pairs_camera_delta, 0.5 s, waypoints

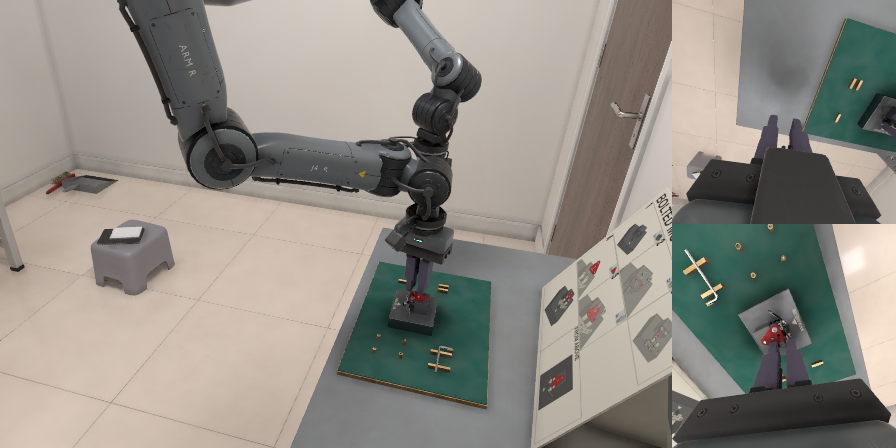R 150 112 955, -3 87 49, -86 -27 44, 12. L 188 -35 1111, -3 87 49, -22 47 -85, 20. Base. Camera 629, 3 -87 -49

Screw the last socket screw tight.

R: position x=-8 y=-1 z=+0 rotation rx=+1.4 ry=-44.2 rz=-24.7 | L: position x=+0 y=+0 z=+0
